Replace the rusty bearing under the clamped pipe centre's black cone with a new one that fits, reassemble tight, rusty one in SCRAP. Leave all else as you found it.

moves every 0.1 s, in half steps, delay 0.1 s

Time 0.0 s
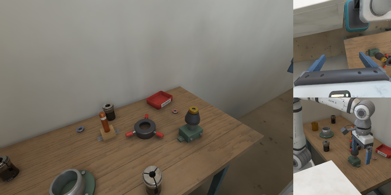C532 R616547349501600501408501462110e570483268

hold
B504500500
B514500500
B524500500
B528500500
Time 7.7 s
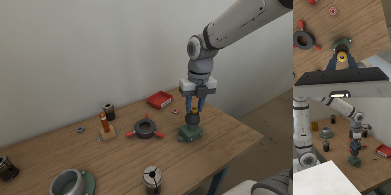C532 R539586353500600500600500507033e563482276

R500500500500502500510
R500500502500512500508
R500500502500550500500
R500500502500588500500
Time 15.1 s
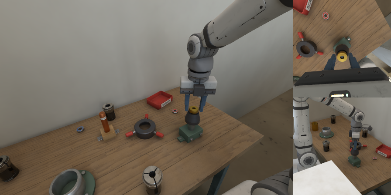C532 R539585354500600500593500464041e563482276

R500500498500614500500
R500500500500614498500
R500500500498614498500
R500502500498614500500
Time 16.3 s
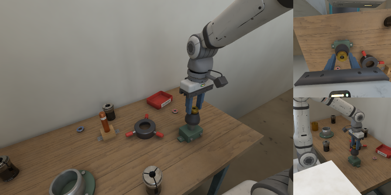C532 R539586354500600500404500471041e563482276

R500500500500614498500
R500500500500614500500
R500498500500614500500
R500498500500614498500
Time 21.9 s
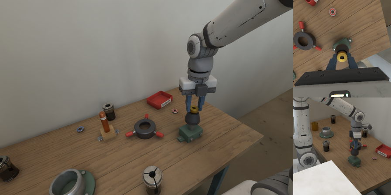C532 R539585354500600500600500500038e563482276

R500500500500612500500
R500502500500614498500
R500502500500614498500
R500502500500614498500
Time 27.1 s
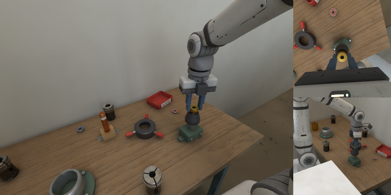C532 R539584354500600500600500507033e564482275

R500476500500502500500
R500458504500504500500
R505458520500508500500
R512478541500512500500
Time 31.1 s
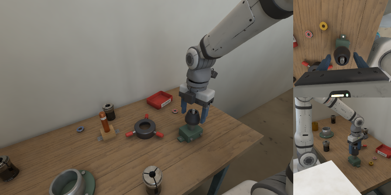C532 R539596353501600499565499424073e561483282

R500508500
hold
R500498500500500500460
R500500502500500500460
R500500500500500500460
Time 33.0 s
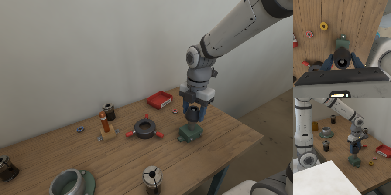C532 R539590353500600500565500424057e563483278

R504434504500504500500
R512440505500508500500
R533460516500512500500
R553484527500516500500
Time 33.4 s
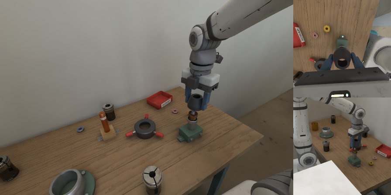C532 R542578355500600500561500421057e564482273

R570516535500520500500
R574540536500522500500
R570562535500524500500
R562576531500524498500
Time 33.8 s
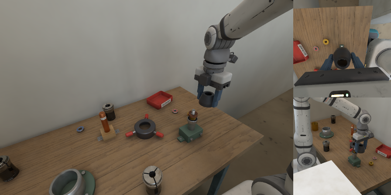C532 R556585363499600499548500412057e563483282

R549586524502524498500
R537592518502524498500
R527594511500524500500
R516590507500522500500
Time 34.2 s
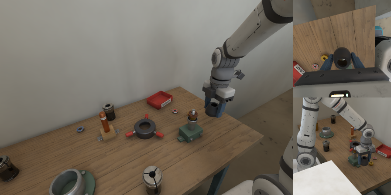C532 R565605367500600500532500405057e564485297

R508570504500516498500
R504550500502510498500
R500532498502506500500
R500522498
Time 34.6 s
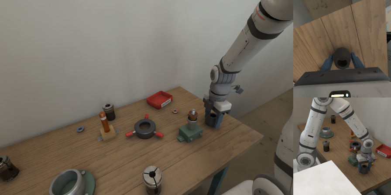C532 R566617367500600500523500403057e565488307

R500510500
hold
hold
R500500500500500500514
R500498500
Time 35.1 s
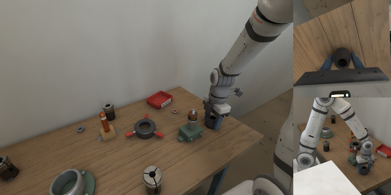C532 R566618367500600500523500403057e565488308

hold
R500494500
R500476500
R500456500500500500478
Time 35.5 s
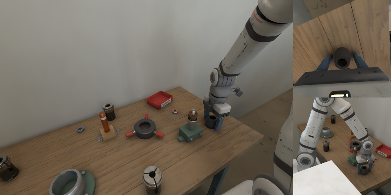C532 R566617367500600500523500403071e565488306

R498440498500502500500
R494432498500506500500
R480422491500516500500
R463416482498526500500
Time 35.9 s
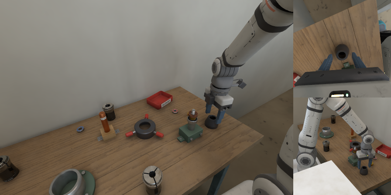C532 R565604367500600500520500402054e564484294

R447416475498530500500
R437422471500530500500
R430432465500530500500
R426442462500530500500
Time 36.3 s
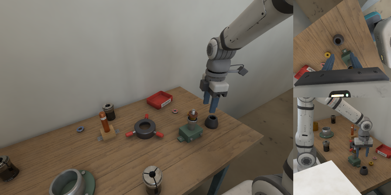C532 R554587361500600500498500400049e563483279

R430462465498528500500
R441484471498522500500
R461518482498516502500
R480542491500510502500
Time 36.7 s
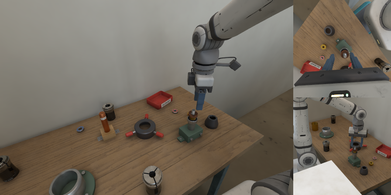C532 R540580354501600500480500402049e564482274

R494550496
R498542498500502500500
R500524500
hold
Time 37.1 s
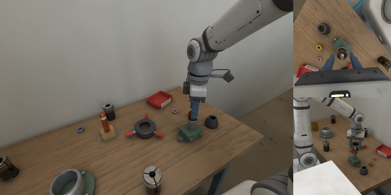C532 R539590353500600500477500403049e563483279

R502500500
R502500500500500500460
R500500500500500500460
R500500500500500500460
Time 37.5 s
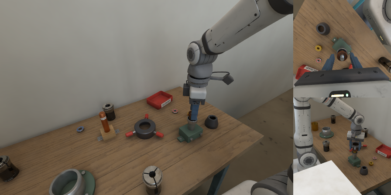C532 R539590354500600500477500403049e563483279

R500500500500500500460
R500500500500500500463
hold
hold
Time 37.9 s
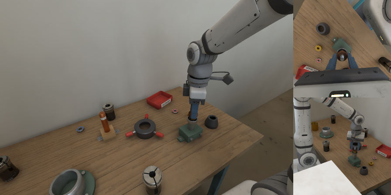C532 R539590354500600500477500403034e563483279

hold
R500498500500516500500
R500496500500532500500
R500494500500540500500
R500492500500540500500
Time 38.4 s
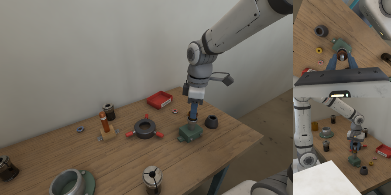C532 R539590354500600500460500408034e563483278

R500488500500540500500
R500486500500540500500
R500484500500540500500
R500482500500538500500
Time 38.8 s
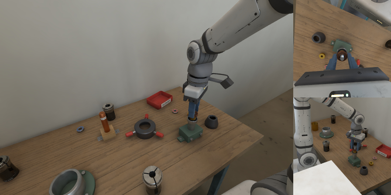C532 R539589354500600500435500424034e563483278

R500480500500538500500
R500482500500536498500
R498472500500522498500
R496460506500508500500
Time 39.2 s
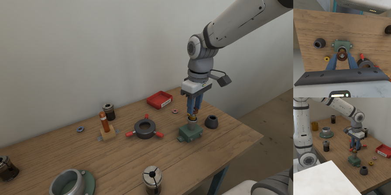C532 R538584354500600500419500441033e563482276

R489462529
R479476555
R468494580
R462506594500498500500
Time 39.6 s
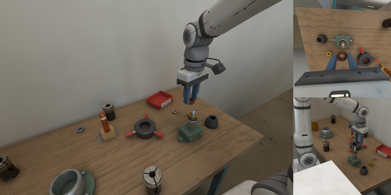C532 R534579364500600500419500442033e561483283

R461516600
R459524600
R459528598
R461532598502498500500
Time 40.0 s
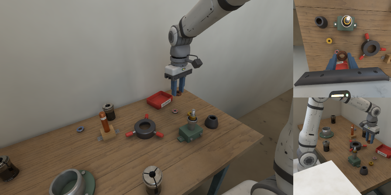C532 R526583385500600499419500441033e554488305

R461536598
R461540596
R462544594
R464548590
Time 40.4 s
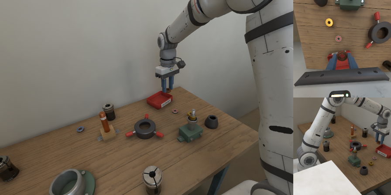C532 R518591405501600499420500441033e546497324

R468554582502498502500
R471556569
R482548543
R493536518500500500500
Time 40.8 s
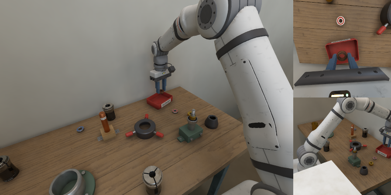C532 R512602419500600500420500440033e541509338

R498518504
hold
R500500500
hold
R500504498
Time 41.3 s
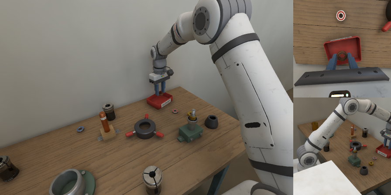C532 R512605420500600500420500440033e541510340

R498522496
R498540492
R498548494
R498544498
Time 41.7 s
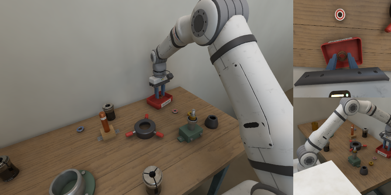C532 R511612419500600499420500440033e540512341

R500534500
R500526500
hold
R500506498
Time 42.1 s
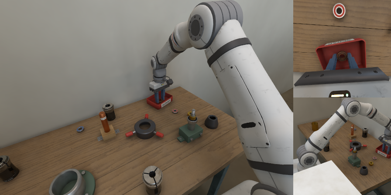C532 R511617419500600500420500440034e539514343

hold
hold
R500504498500500500510
R500500498
hold
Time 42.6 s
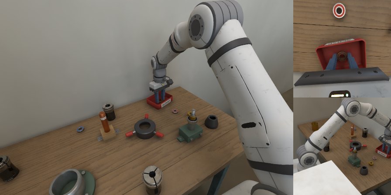C532 R511617419500600500420500440039e539513343

R500494500
R500474500
R498454500500500500506
R490446494
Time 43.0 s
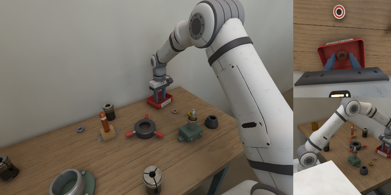C532 R511612419500600500420500440050e540512341

R475448489
R451454476
R426460464
R410468456
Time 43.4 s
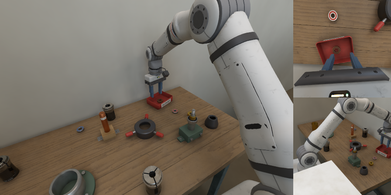C532 R501602414500600500420500440050e536508336

R406474454
R404478453500500500500
R404482451
R402486451
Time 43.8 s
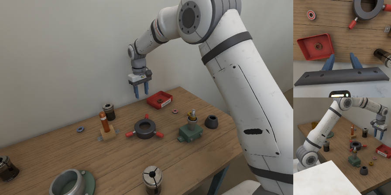C532 R481597404500600500420500440050e528507331

R402488453
R402492453
R402494453
R404496453
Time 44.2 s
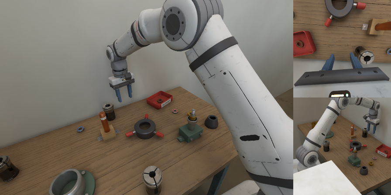C532 R460596394500600500420500440050e518510327

R402498451
R402504451
R402506453
R404510453500500500500
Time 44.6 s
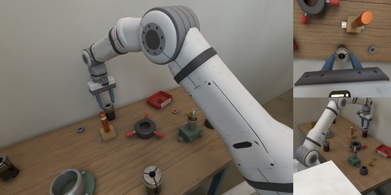C532 R439596384500600500420500440050e507516324

R404516453
R404526453
R410536456
R424550462
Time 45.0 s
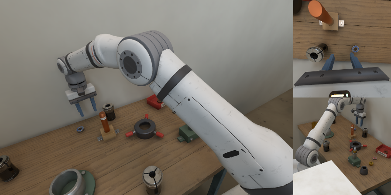C532 R419601374500600500420500440050e495527322

R441558471
R467552484
R488538495
R498520500
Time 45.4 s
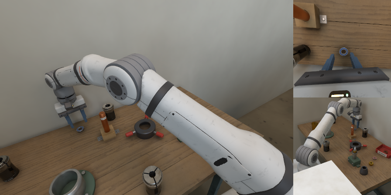C532 R411611370500600500420500440050e489536322

hold
hold
hold
hold
hold
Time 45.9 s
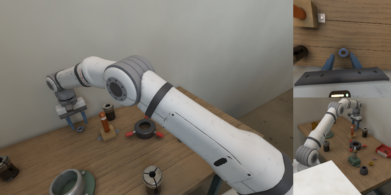C532 R411613370500600500420500440050e488536322

R500510494
R499520488
R500524490
R500520496
hold
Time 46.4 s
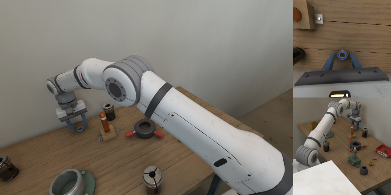C532 R411616368500600500420500440050e488536321

hold
R500498500
R500500500500500500460
R500500500500500500460
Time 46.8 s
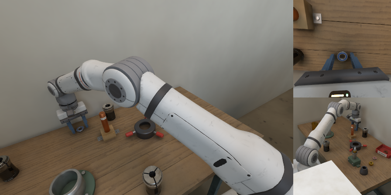C532 R411617368500600500420500440050e488537321

R500500500500500500460
R500500500500500500460
R500500500500500500465
hold
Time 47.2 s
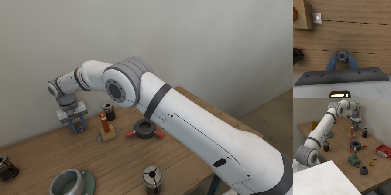C532 R411618368500600500420500440034e488537321

hold
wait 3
R502476500500496500500
R504448500500490500500
R512420497500480500500
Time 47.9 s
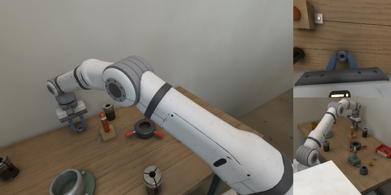C532 R411613368500600500422500437033e489535321

R524408497500472500500
R542404494500468500500
R558408493500468500500
R572420491500468500500
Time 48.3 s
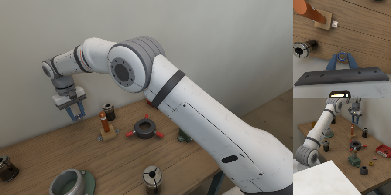C532 R419594367500600500437500422033e497522318

R582430492500468498500
R590440490500468498500
R594448489498468500500
R598456487498468500500
